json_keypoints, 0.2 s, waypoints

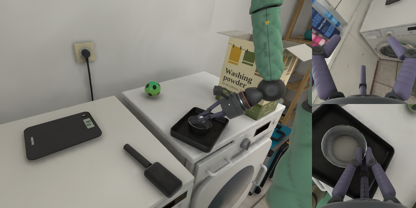R 35 -464 30, 49 -59 -64, -16 -78 60, 9. L 480 43 261, 47 -84 -29, -88 -48 -5, 102. Camera 513 -99 429, -50 -70 -51, -83 56 4
{"right": {"points": [-24.3, -393.0, 106.5, 37.2, -452.8, 21.4, 32.4, -475.5, 38.9]}, "left": {"points": [423.7, 143.4, 295.4, 426.2, 14.0, 258.3, 533.4, 72.0, 264.0]}}

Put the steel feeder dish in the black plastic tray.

{"right": {"points": [-23.9, -392.6, 106.3, 38.3, -448.4, 18.0, 31.8, -479.1, 41.6]}, "left": {"points": [423.5, 143.1, 295.3, 426.1, 13.7, 258.3, 533.3, 71.7, 264.1]}}
